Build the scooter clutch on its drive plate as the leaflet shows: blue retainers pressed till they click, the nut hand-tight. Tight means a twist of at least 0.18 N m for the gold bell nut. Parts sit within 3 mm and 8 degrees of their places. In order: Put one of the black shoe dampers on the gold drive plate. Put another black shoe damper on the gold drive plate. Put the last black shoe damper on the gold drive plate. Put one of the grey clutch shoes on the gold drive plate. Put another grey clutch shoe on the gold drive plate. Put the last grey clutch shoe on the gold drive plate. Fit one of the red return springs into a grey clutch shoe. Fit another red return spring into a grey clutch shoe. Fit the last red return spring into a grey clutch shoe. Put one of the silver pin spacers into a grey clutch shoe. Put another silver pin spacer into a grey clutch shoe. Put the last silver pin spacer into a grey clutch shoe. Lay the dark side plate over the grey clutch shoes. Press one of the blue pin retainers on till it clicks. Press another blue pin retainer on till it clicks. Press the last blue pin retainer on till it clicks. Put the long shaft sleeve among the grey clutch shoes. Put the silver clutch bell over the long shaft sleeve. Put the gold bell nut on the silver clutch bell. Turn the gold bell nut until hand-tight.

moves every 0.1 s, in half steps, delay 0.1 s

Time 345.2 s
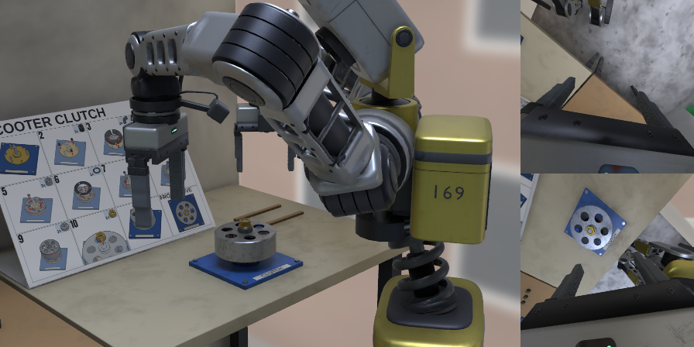C516 R502598595499600501600501505090e542553655 L464584490500600500472500404110e500522428

hold
hold
hold
hold
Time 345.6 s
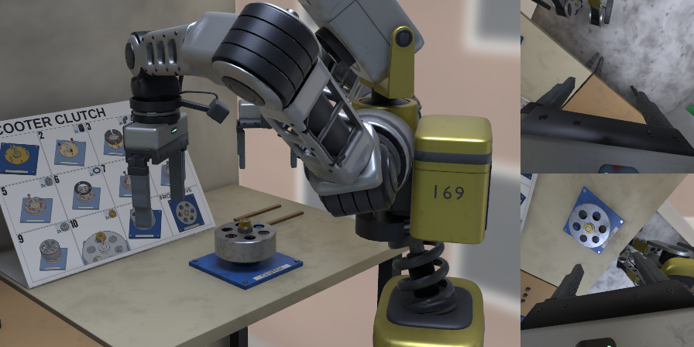C516 R503597594500600501600500505090e541552654 L464584490500600500472500404110e500522428

hold
hold
hold
hold
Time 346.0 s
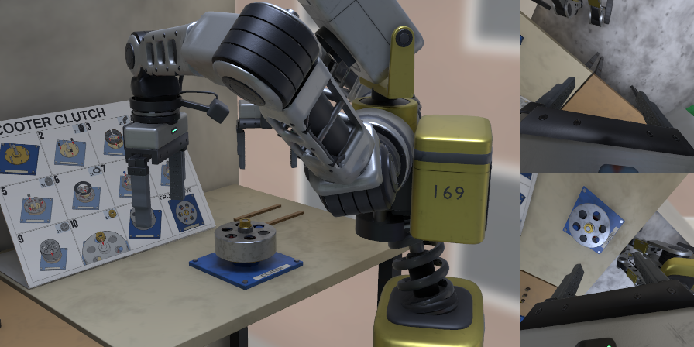C516 R503597594500600501600500505090e541552654 L464584490500600500472500404110e500522428

hold
hold
hold
hold
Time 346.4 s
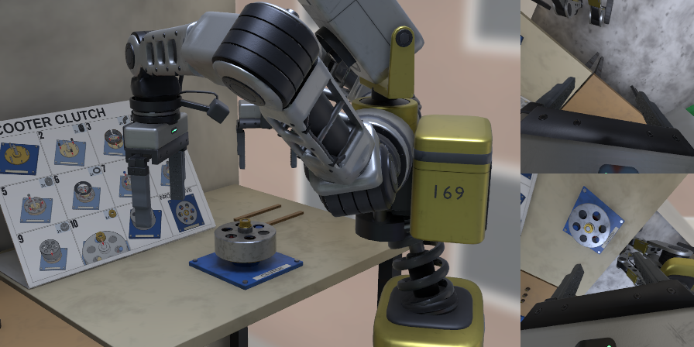C516 R503597594500600501600500505090e541552654 L464584490500600500472500404110e500522428

done
